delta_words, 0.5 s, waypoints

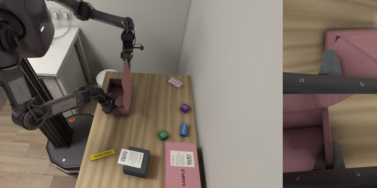R -136 988 649, 50 86 -3, -8 1 -100, 9. L -82 889 913, 0 91 -42, -10 -41 -90, 0. Base. Camera 1014, 0 78 62, 100 0 0

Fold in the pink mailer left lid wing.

R left 1 down 13 near 4 tipnear 1 cw 1 close 4 L left 18 up 4 near 56 tipaway 1 tipright 15 B500500500
